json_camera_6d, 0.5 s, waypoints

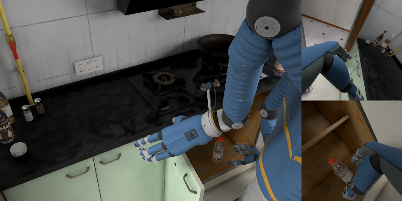R 560 365 1883, -82 12 56, 41 -55 73, 120, tips 26 2 198, 37 147 200, 7 148 200, -22 148 194. L 32 125 1083, -41 11 91, 77 -50 41, 154, tips 26 17 196, 37 -167 199, 7 -168 200, -22 -169 194. Camera 1705, -1 -80 -60
{"right": {"position": [0.560, 0.365, 1.883], "rotation": [-0.398, -0.825, -0.402, 0.411, -0.552, 0.726], "gripper": 0.120, "thumb": [0.026, 0.002, 0.198], "index": [0.037, 0.147, 0.200], "middle": [0.007, 0.148, 0.200], "ring": [-0.022, 0.148, 0.194]}, "left": {"position": [0.032, 0.125, 1.083], "rotation": [-0.493, -0.862, -0.119, 0.768, -0.495, 0.406], "gripper": 0.154, "thumb": [0.026, 0.017, 0.196], "index": [0.037, -0.167, 0.199], "middle": [0.007, -0.168, 0.200], "ring": [-0.022, -0.169, 0.194]}}

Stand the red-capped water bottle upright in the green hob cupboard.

{"right": {"position": [0.576, 0.376, 1.845], "rotation": [-0.396, -0.807, -0.437, 0.334, -0.570, 0.751], "gripper": 0.120, "thumb": [0.026, 0.002, 0.198], "index": [0.037, 0.148, 0.200], "middle": [0.007, 0.148, 0.200], "ring": [-0.022, 0.148, 0.194]}, "left": {"position": [0.031, 0.126, 1.083], "rotation": [-0.493, -0.862, -0.119, 0.768, -0.495, 0.405], "gripper": 0.154, "thumb": [0.026, 0.017, 0.196], "index": [0.037, -0.167, 0.199], "middle": [0.007, -0.168, 0.200], "ring": [-0.022, -0.169, 0.194]}}
